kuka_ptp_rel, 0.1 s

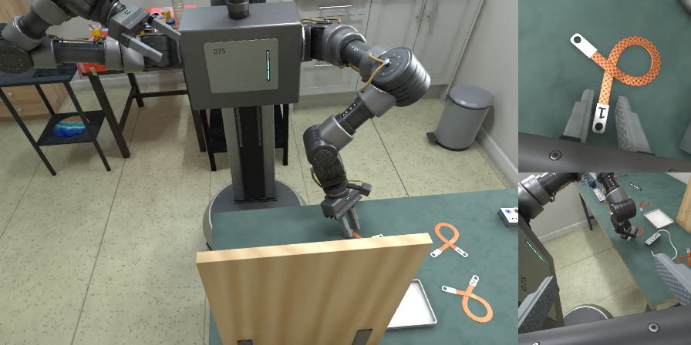R joints 119 70 -47 144 -47 39 -40, 279 -177 465, 24 83 -50, 97 -25 5, 110. L joints 105 17 -135 113 -68 -24 45, 539 278 15, 39 33 -86, 65 -76 0, 26. Torso joints 664. Base. Camera 1114 26 849, -70 0 -71, 5 100 -5

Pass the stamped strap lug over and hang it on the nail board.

L: PTP_REL {A1 0.00, A2 -0.06, A3 0.01, A4 0.00, A5 -0.05, A6 0.04, A7 0.04}
L: GRIP(19.7)
